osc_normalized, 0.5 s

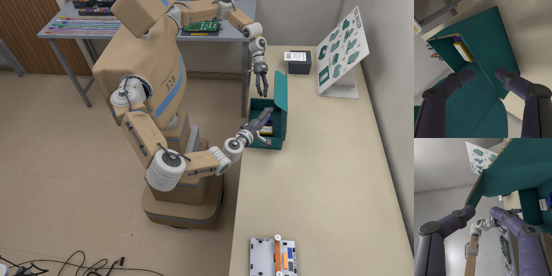R 497 -127 1038, 49 86 -9, -19 0 -98, 19, tips 0 -18 145, 0 17 147. L 471 141 892, 18 -76 -62, 41 64 -65, 27, tips 0 25 146, 0 -19 146. Base. Camera 457 -879 1822, -17 60 -78, 98 17 -9

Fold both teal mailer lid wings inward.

[0.145, -0.112, -0.023, -0.202, 0.647, 0.024, 0.59, 0.000, -0.022, 0.004, 0.000, 0.024, 0.000, 0.159, 0.133, 0.427, 0.216, -0.257, -0.428, 0.59, 0.000, -0.021, -0.001, 0.000, -0.016, 0.009, 0.000, 0.000, 0.000]
